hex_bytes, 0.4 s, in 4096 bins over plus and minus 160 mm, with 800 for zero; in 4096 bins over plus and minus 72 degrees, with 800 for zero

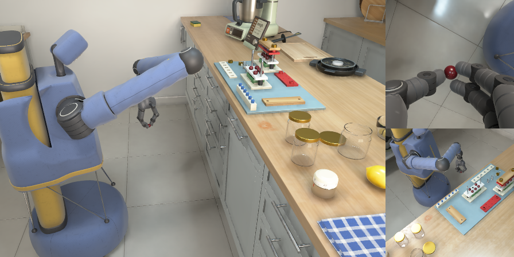R -264 937 1754, 1 100 0, -84 1 -54, 9, tips 0 -17 175, 15 17 178, -15 11 176. Base. Camera 1518, 0 48 87, 100 0 0

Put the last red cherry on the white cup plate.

8047FC654800800800FFF800800800800800800800800800800800800
